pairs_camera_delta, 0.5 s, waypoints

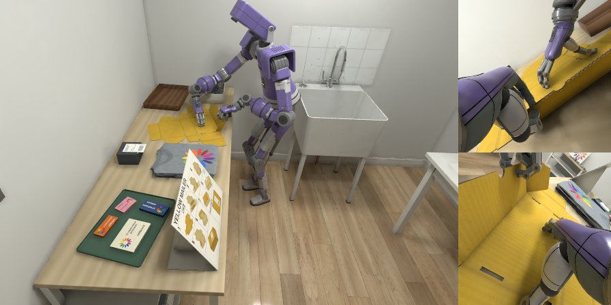R -203 -224 1961, -4 79 61, 29 59 -75, 96, tips 15 -36 106, 21 132 105, 6 137 104, -13 131 104. L -52 -214 1869, -36 80 49, 90 17 40, 0, tips 17 -37 108, 19 -52 106, 6 -45 63, -11 -43 56. Base. Camera 1796, 3 -80 -60

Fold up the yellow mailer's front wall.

R: position x=+1 y=+9 z=+9 rotation rx=+4.4 ry=+0.0 rz=+0.6 thumb thumb_x=+0 thumb_y=+0 thumb_z=+0 index index_x=+0 index_y=-3 index_z=+3 middle middle_x=-6 middle_y=-14 middle_z=+11 ring ring_x=+0 ring_y=+0 ring_z=+0 | L: position x=+0 y=-2 z=+0 rotation rx=+0.3 ry=+0.2 rz=-0.1 grip=+91 thumb thumb_x=-1 thumb_y=+45 thumb_z=+17 index index_x=-2 index_y=-51 index_z=+19 middle middle_x=-2 middle_y=-53 middle_z=+62 ring ring_x=-3 ring_y=-55 ring_z=+68 | base forward=+0 left=+0 turn_left=+0.0
